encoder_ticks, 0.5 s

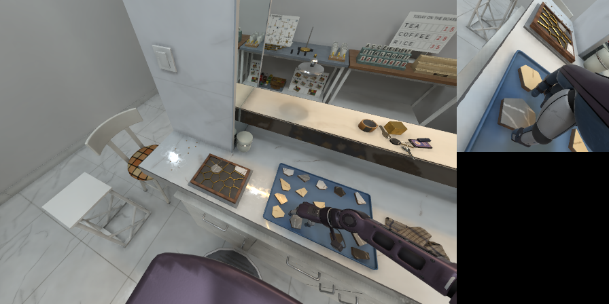R joints 52 58 -94 98 98 -29 -57, 384 -160 39, 1 2 -100, 20 98 2, 35, tips 13 7 105, 12 72 105, 5 37 62, -9 34 55, -18 32 50. Torso joints 823. Base. Camera 119 28 687, 56 25 -79, 41 -91 0
2635,2703,977,3165,3164,1720,1402,35,13,7,105,12,72,105,5,37,62,-9,34,55,-18,32,50,823,0,0,2048

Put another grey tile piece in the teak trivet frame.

2633,2687,964,3139,3186,1728,1377,35,13,6,105,13,72,105,5,37,62,-9,34,55,-18,32,50,824,0,0,2048
